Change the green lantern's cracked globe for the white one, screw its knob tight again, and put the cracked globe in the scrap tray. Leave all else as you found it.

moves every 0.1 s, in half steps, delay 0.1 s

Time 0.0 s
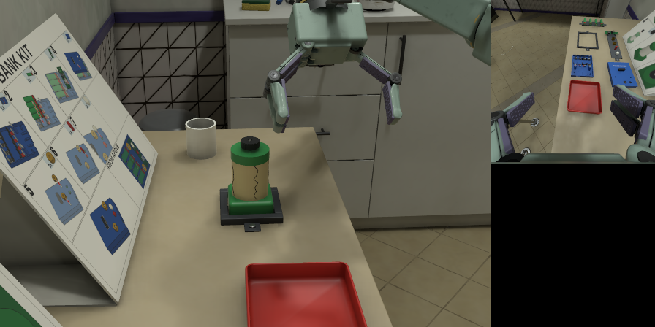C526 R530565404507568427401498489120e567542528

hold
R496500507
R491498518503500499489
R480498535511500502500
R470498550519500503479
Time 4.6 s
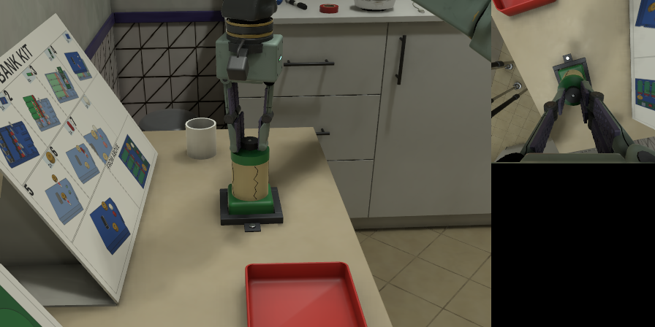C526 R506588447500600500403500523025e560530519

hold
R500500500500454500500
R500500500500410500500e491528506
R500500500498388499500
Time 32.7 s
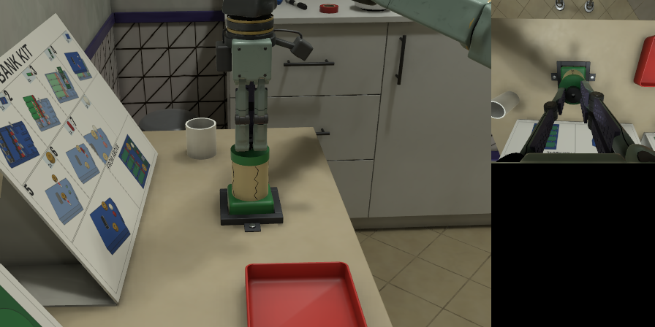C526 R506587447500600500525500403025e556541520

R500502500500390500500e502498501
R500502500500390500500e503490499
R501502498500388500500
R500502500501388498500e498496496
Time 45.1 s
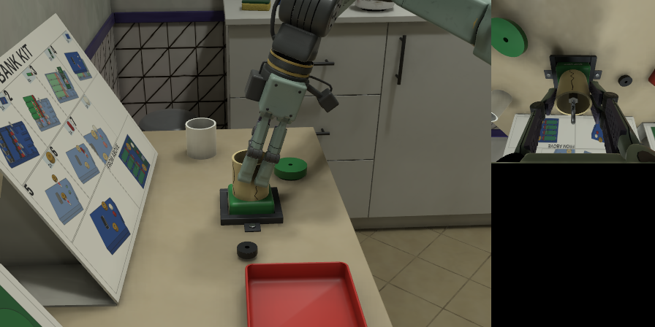C526 R507599447469595498505500400055e568542528

hold
hold
R500486500
R500468500
R500440500e506466494
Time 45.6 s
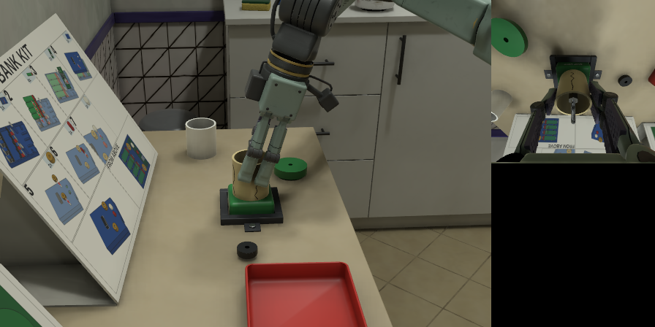C526 R507597447469595498505500400055e568541528

R499418502e508456491
R498406511500504500500e513456491
R496414524500510500500e518464498
R492444549500514500500e531482511
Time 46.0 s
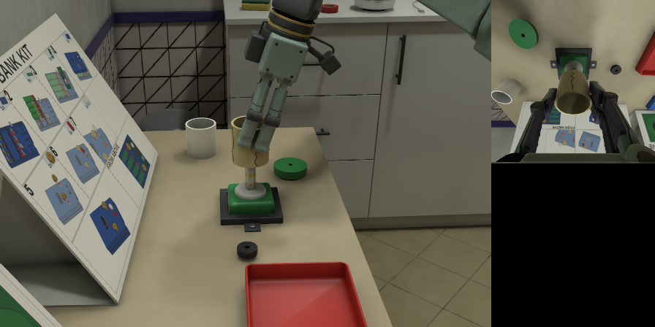C526 R507581448469595499503500400055e571532527

R488484573501514498500e541502522
R487528587501516498500
R485556590500518500500
R489576583502520501500
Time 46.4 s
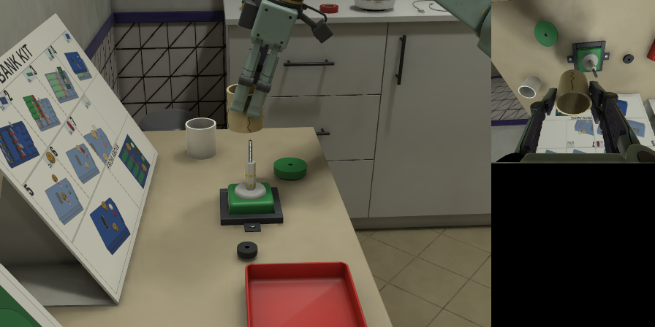C526 R504582466470595503490500400055e580537533

R491584573502520501500e535538523
R491586554502516501500e524534515
R494586539500514500500e514536511
R497570519
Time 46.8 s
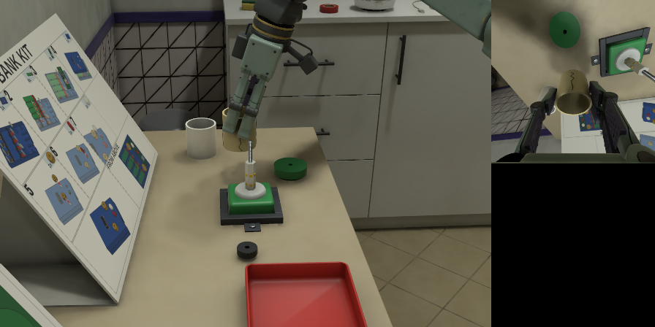C526 R502597478470595507479500402055e585545537

R500546507501504503500
R502526501
R501514498500500500513
R500506500
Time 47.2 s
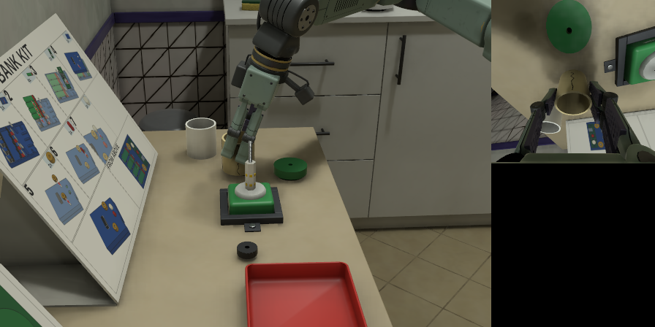C526 R502607479469595508476500403055e586549538

R500502500
hold
hold
hold
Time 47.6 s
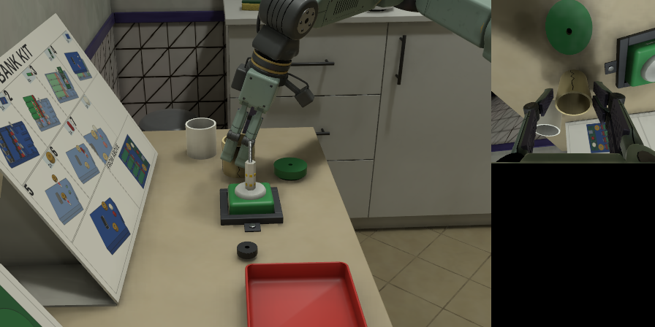C526 R502607479470595507476500403068e586549538

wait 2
R500486500
R500472500
R495450504500502500500
R487438513500504500503e500468496
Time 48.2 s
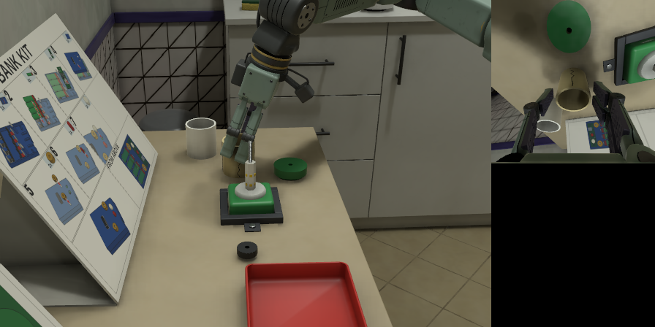C526 R502603479470595507476500403068e586547537

R467442536502506501500e499470494
R448456559501510503500e494482494
R435476572501512503500e489494495
R436492570502510504500
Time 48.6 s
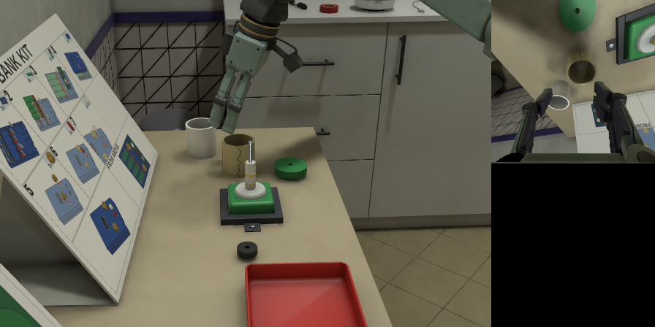C526 R494592488469595509471500404071e585542536

R451508554502508504500
R467516536
R484518518
R495514508
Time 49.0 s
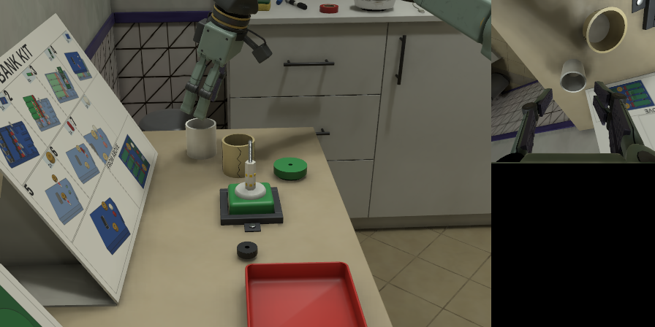C526 R484594499468594511466500406071e582545536

R499508502
hold
R500502500500502500500
hold
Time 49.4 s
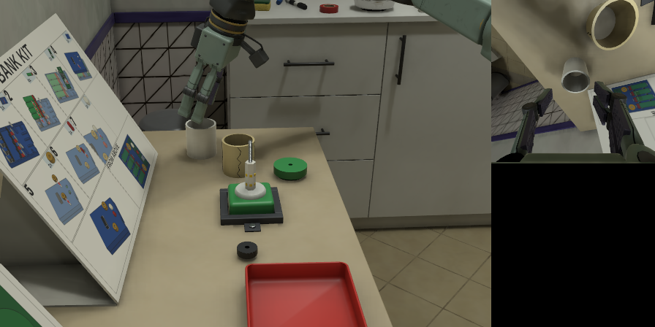C526 R484595499468594512466500406071e582545536

hold
hold
R502508494
R505520489
R504542491e501514503
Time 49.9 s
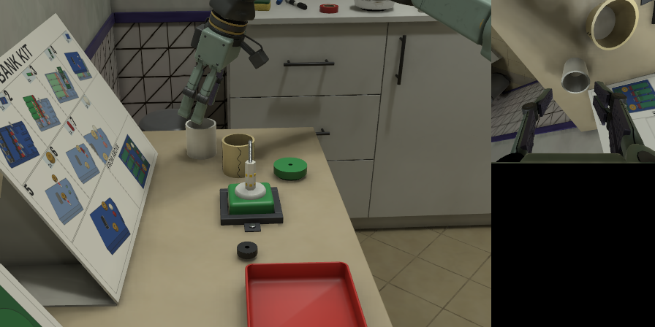C526 R484596498468594512466500406071e582546536

R502556497e502520504
R500546500
R500530500
R500514500
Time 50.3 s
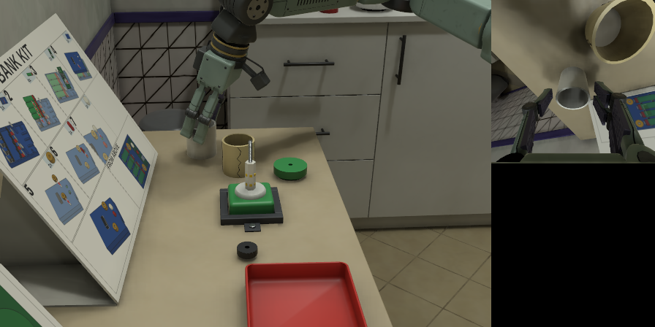C526 R485605498468594512466500406071e582550536

hold
hold
R500498500500500500479
hold
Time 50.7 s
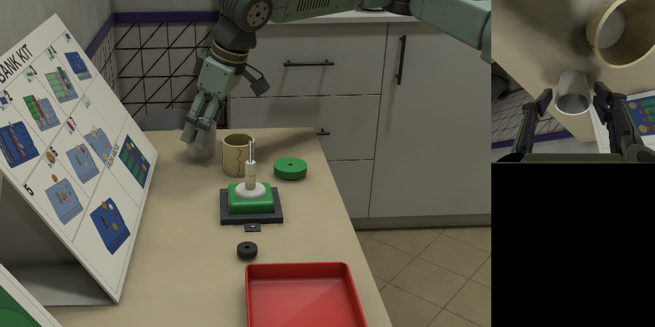C526 R485607498468594512466500406071e582550537

R500500500
hold
hold
hold
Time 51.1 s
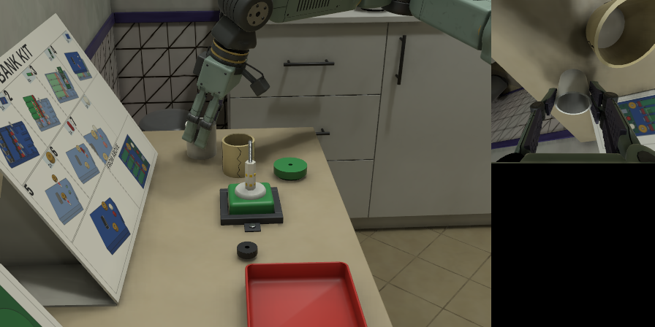C526 R485607498468594512466500406055e582550537

hold
hold
R500486500
R501470498500498500500
R505442489500496500500
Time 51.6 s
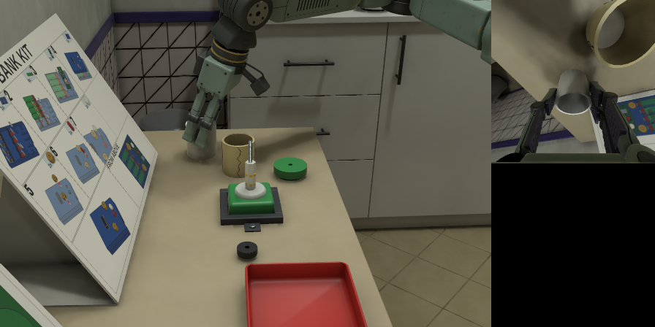C526 R485604497468594512466500406054e582549536

R511420476500492500500e503458495
R518410457500486500500e501450491
R527412439500482500500e498454489
R533422424498482499500e491462487
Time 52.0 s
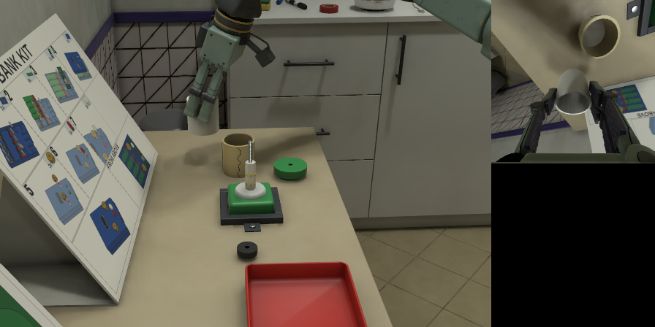C526 R488588491467594509473500404054e583540535

R535432416499482497500e486460484
R540442409499482497500
R542450401500480500500
R545464398500480500500e473474480
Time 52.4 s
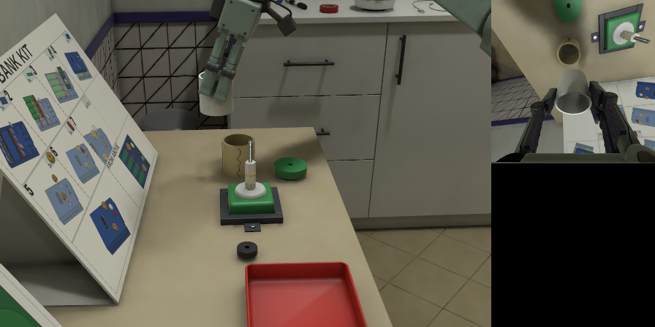C526 R497573471466594505488501401054e579533532

R543482397500482500500e467476477
R540514405498482499500e466488478
R535544420498482499500
R522572448497486501500
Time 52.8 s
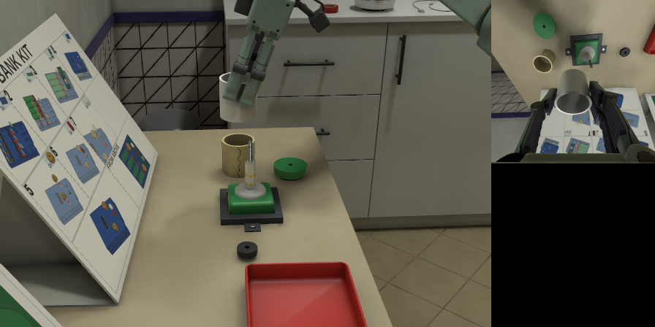C526 R505575451466594500501501400054e572530527

R511590472497492501500
R504578491e491534506
R502558497500498500500e497518505
R502532501
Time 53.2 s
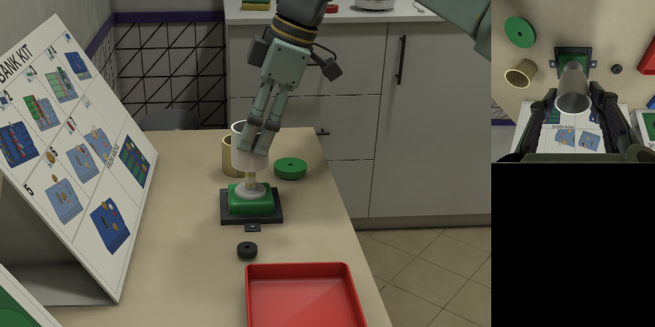C526 R507590447466594498505500400054e570537528

R502518501
R499508502
R500504500
hold
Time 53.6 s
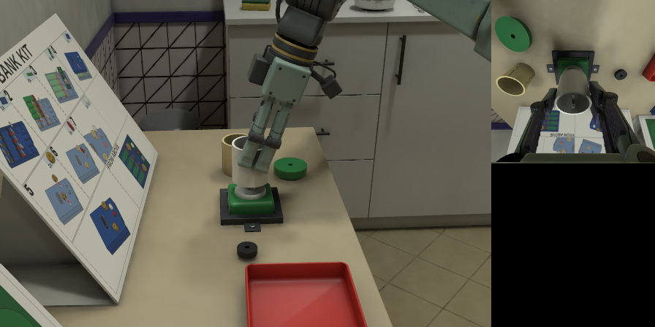C526 R507593447466594498505500400054e570538528

R500500500
hold
hold
R500508500
R498518499
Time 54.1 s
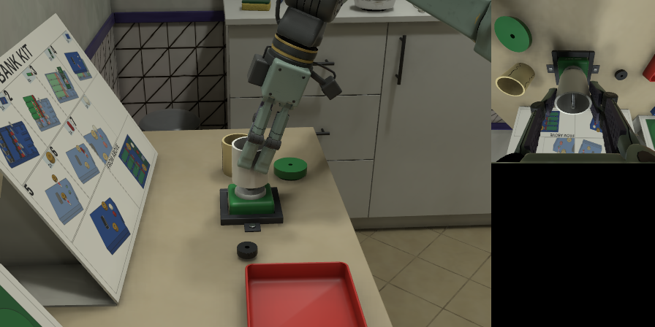C526 R507594447466594498505500400054e569538528

R498524499
R500524500
R502516501
R502510501500500500514
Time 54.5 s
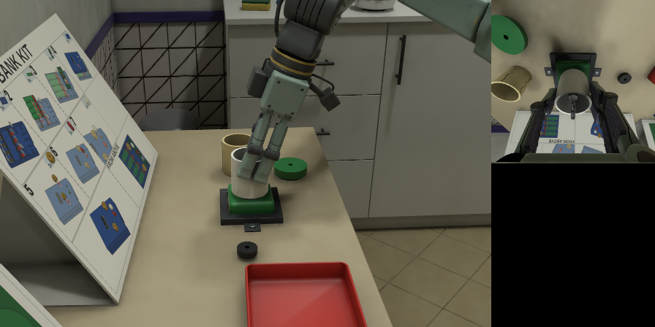C526 R507599447466594498505500400054e569541529

hold
R500502500
hold
hold
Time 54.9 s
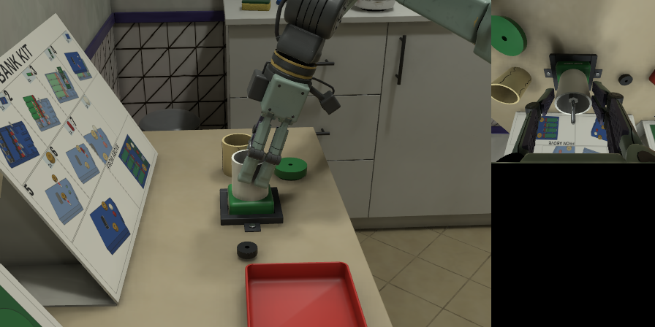C526 R507599447466594498505500400069e569541529

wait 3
R500488500
R500476500
R502460501
R508452505500502500500e514472500
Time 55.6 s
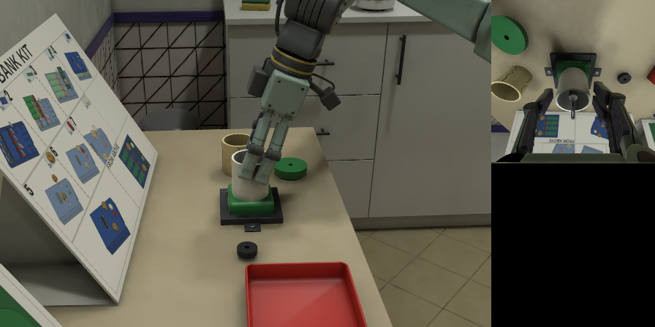C526 R507595447466594498505500400069e569539529

R527458517501508498500
R549474534499512497500
R562496555498518496500
R564514574499522494503
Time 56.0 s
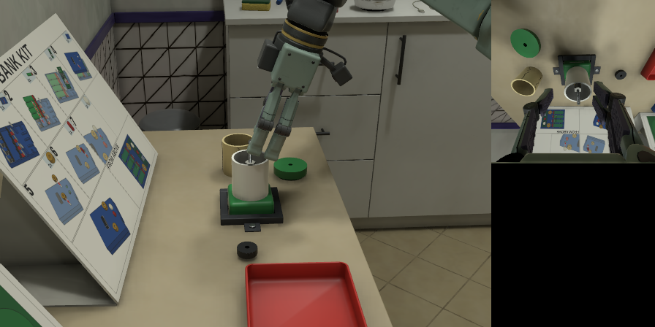C526 R516589454467594501497499400069e579537533

R553530584500524496500e593520536
R537542586500524496500e590520530
R522550573500522496500
R510552554499518497500
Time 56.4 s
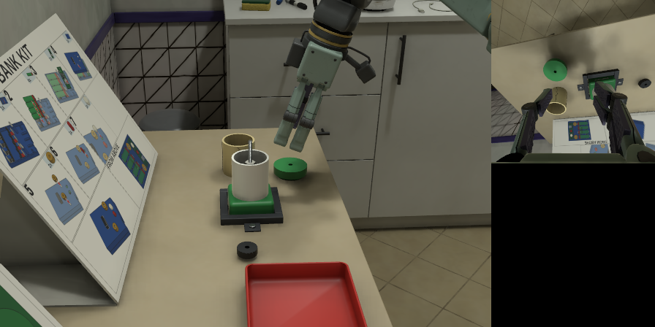C526 R524595469470595505482500402072e597541539

R503546533501512498500
R501534517
R500520504
R500512500
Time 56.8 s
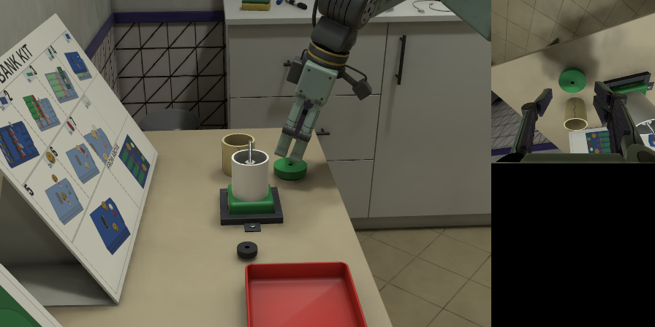C526 R525604475471595507475500403072e600546540

R500506500
hold
R500502500500502500500
R500500500
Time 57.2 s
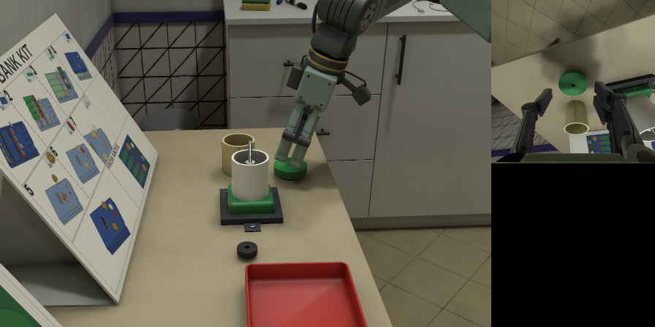C526 R525605475471595508475500403072e600546540

hold
hold
R500508500
R500516500
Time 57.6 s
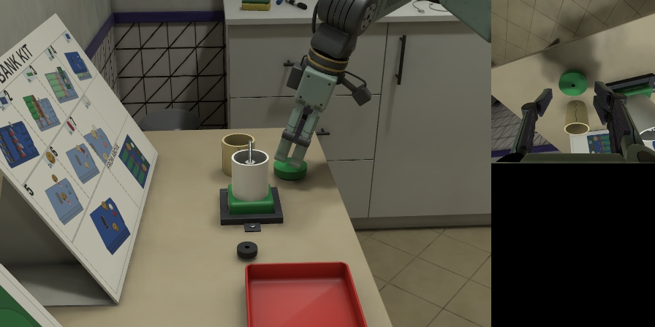C526 R525606475471595508474500403072e600546541

R498528499
R498532499
R500528500
R502518501
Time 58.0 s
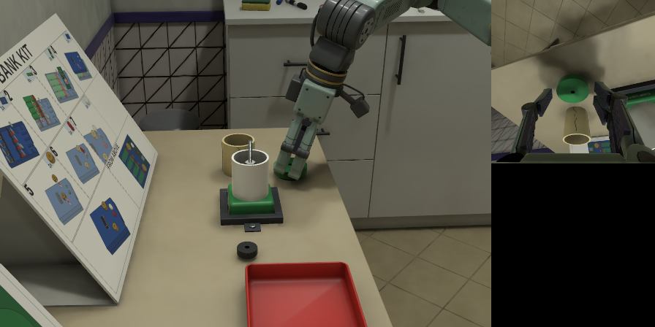C526 R524612475471595508474500403072e599549541

Re501496498
R500502500
hold
R500500500500500500477
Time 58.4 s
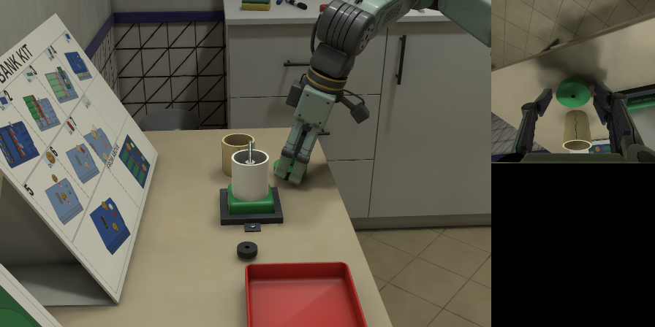C526 R525613475471595508474500403072e599549541

hold
hold
hold
hold
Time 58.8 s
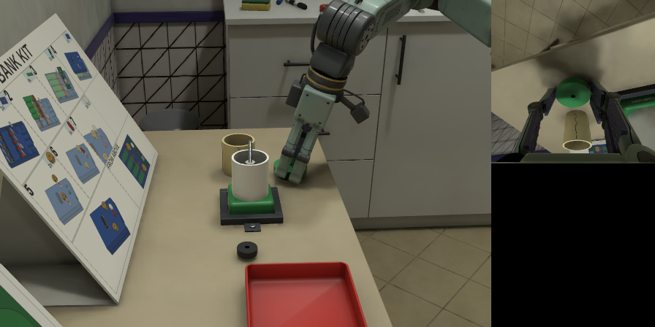C526 R525613475471595508474500403056e599549541

hold
hold
hold
R500500500500500500504
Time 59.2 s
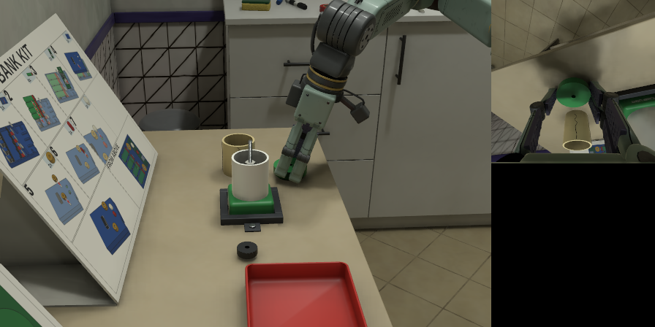C526 R525613475471595508474500403055e599549541

hold
hold
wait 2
R498488499
R498470499500498500500
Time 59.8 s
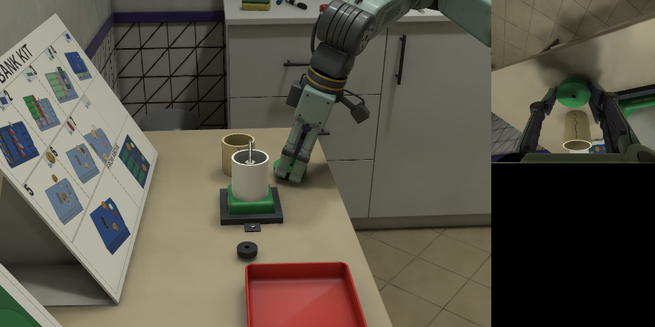C526 R525612475471595508474500403055e599549541

R494444494500494500500
R491424485500488500500
R480410465500482500500e468456487
R469408449498478499500e446450477
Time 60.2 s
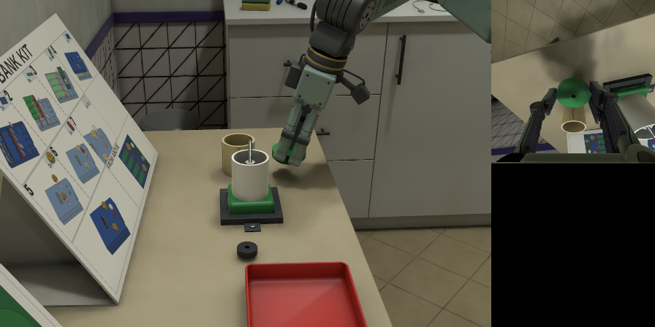C526 R522597472471595505482500402055e597542539

R459418435501478498500
R452432424500478500500
R449448420500478500500
R453466425499482502500
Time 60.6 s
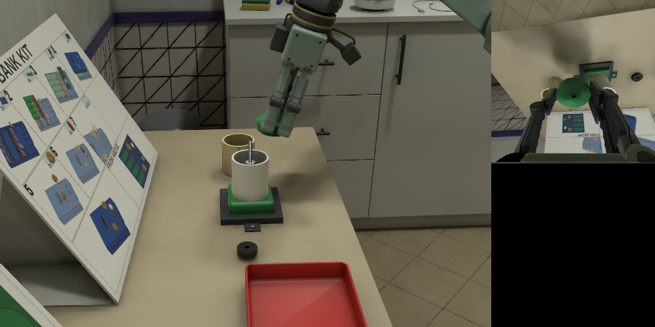C526 R514583459471596502496501400055e579534532

R462486437499486502500e439484465
R472504458499492502500
R487512480
R495510492
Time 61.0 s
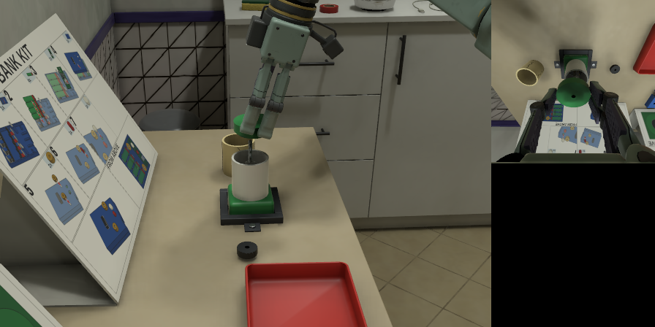C526 R507581448471596499505500400055e569532526

R500508500
hold
hold
R500500500
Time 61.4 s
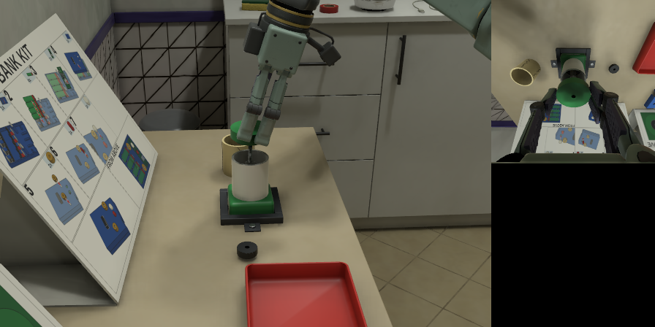C526 R507583447471596499505500400055e569533526

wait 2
R500510500
R500518500
R500526500
R500528500
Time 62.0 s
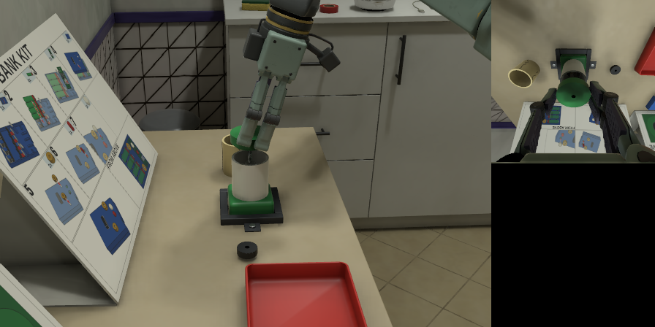C526 R507586447471596499505500400055e569534527

R500526500
R500522500
R500516500
R500512500500500500514
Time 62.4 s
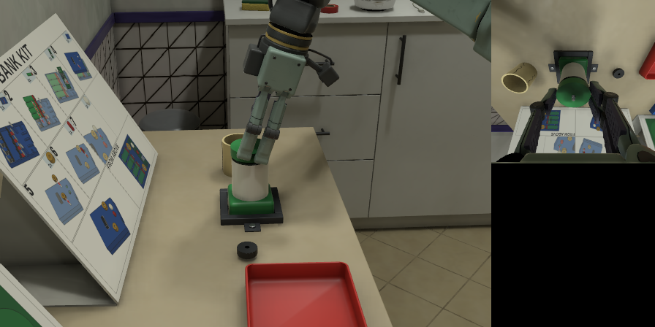C526 R507591447471596499504500400055e568537527

Re503494499
hold
hold
hold
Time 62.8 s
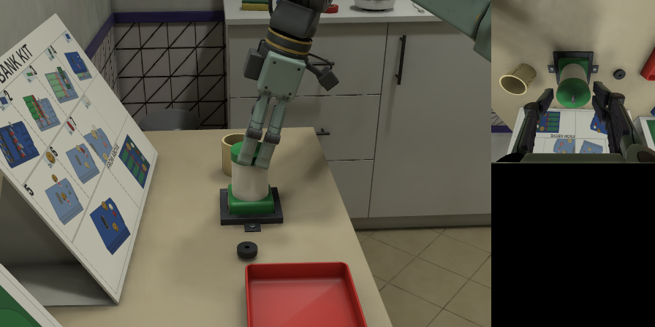C526 R507591447470596499505500400070e569536527

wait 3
R500490500
R501478498500498500500
R500468493503488499500
R499468487507480497497
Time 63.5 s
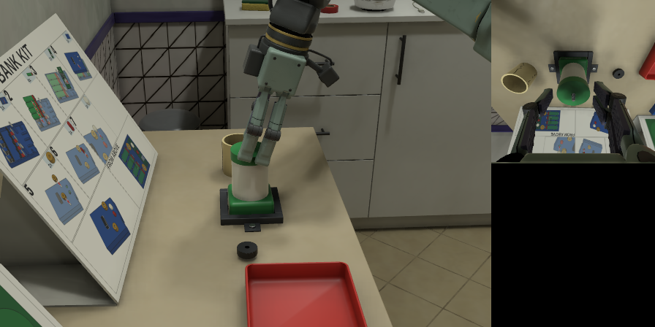C526 R507589447471596498506500400070e569535527

R498474482509470497500
R498486477510466495495
R497494475510462495500
R496500473510462495500e473494480
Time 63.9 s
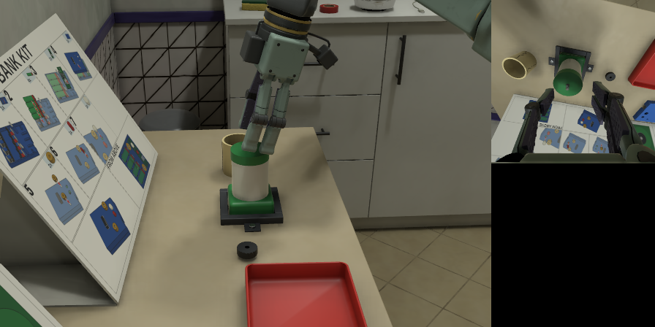C526 R507584443474597499528506404065e563534523

R497504475510462495500
R497504475510462495497
R499508476509462497500
R497508475508462495500
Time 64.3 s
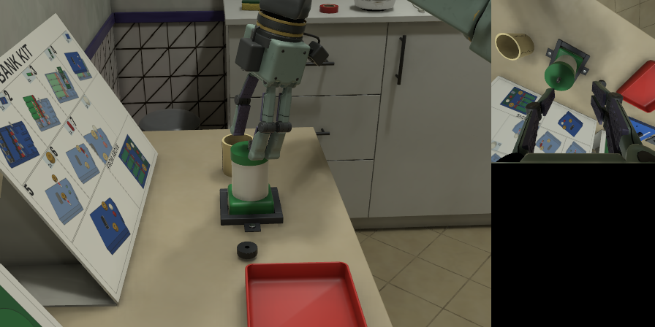C526 R506585437478598499554512416062e558534519

R497508475508462495500
R496510476508462495496e479502481
R498512477508460495500
R498512477508460495497
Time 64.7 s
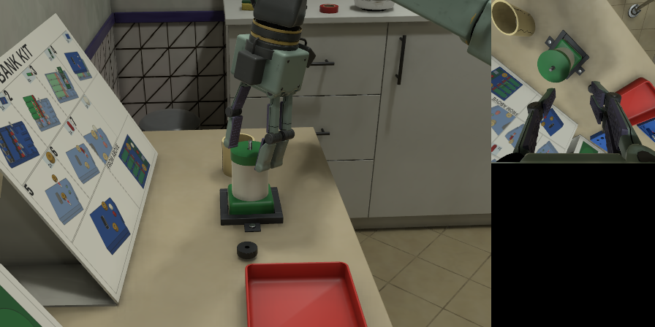C526 R505587432481598499575514435058e553535515

R498512477508462495500
R498512477506462494500
R498514477506462494500
R497516479506460494497e480508480
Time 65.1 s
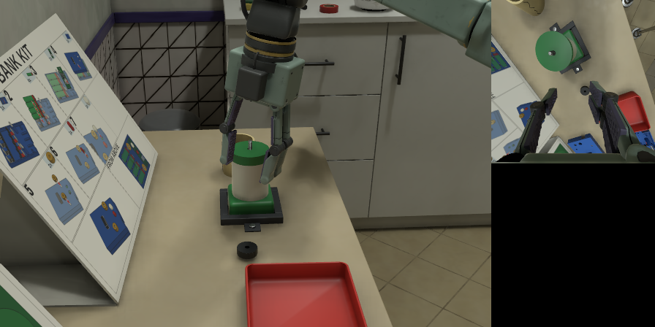C526 R505590427486599499592513463055e548538511

R499516480505462496500
R499514480505462496500
R499516480505460496500
R498518482503460495496
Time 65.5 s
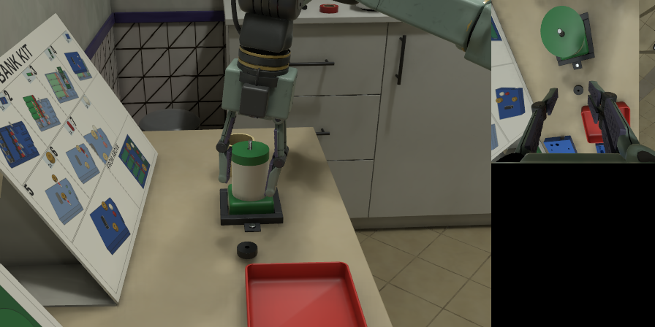C526 R505592423489599500599511488052e544540507

R499520483503462495500
R499520483503462495497e485512483
R499522483503460495500e485512483
R500522486503460495500e487514487
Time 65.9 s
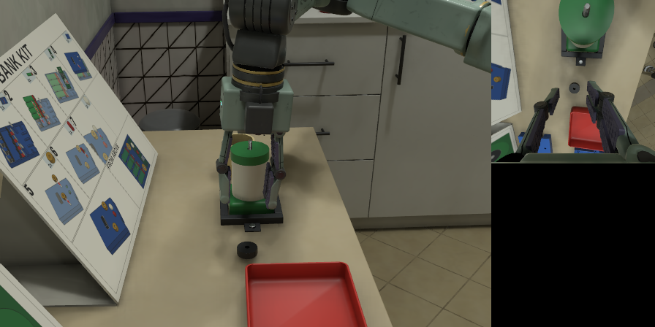C526 R504597420493600500598507517046e540544503

R500522488502462494500e487520487
R499522490502462494497e489518488
R499524490502460494500e489520488
R498526492500464496500e490518489
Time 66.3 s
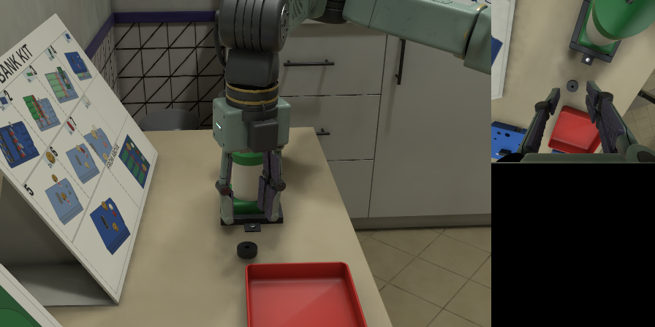C526 R504601417497600500590502544043e538547501

R500526493499470497500
R499524497501480498500
R501518498501490498500
R500512500500496500500
